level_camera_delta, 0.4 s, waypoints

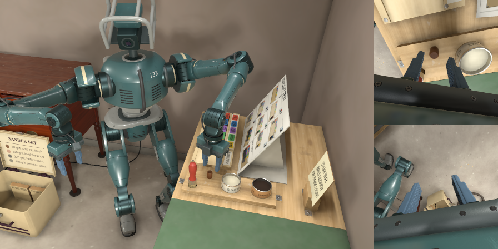R -404 732 815, -1 100 0, -52 0 -86, 60. L 98 765 861, 1 100 1, 80 0 -60, 44. Base. Camera 845, 0 56 83, 100 -1 0

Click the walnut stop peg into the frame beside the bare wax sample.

R500500500 L499511499500500500497 B500500500
